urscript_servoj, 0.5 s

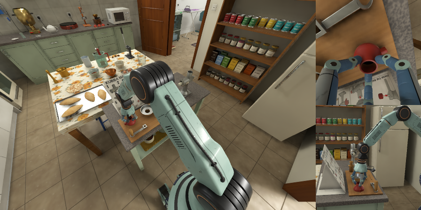R joints -13 43 88 -2 37 -29, 554 140 57, 8 3 -100, 72 69 8, 34, tips 0 -24 146, 22 12 146, -23 13 146. Torso joints 282. Base. Camera 42 173 731, 59 -31 -75, -47 -88 0
servoj([-0.2332, 0.7513, 1.5301, -0.0312, 0.6443, -0.5078])
rq_move(193)
set_thumb([0.000, -0.024, 0.146])
set_index([0.022, 0.012, 0.146])
set_middle([-0.023, 0.013, 0.146])
set_torso([0.282])
set_base([0.000, 0.000, 0.0000])

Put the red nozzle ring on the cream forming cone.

servoj([-0.2544, 0.7259, 1.5130, -0.1669, 0.7308, -0.4503])
rq_move(220)
set_thumb([0.000, -0.009, 0.139])
set_index([0.002, 0.001, 0.136])
set_middle([-0.002, 0.001, 0.136])
